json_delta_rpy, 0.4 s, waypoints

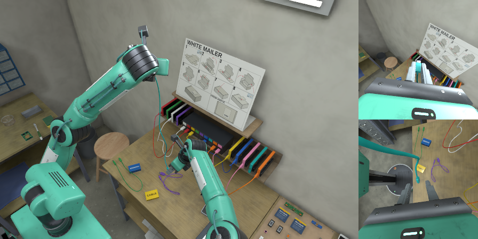R 523 -62 326, -19 45 -87, 98 15 -13, 40. L 540 11 811, 66 50 -57, 58 -81 -4, 15. Base. Camera 72 -541 1256, 52 50 -69, 69 -73 -1

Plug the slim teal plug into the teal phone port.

{"right": {"position": {"x": -5.2, "y": 18.5, "z": -11.6}, "rotation": {"roll": -0.5, "pitch": 0.1, "yaw": -0.3}}, "left": {"position": {"x": 0.8, "y": -1.4, "z": -0.5}, "rotation": {"roll": 0.0, "pitch": 0.0, "yaw": -0.1}, "grip": 0.00}}
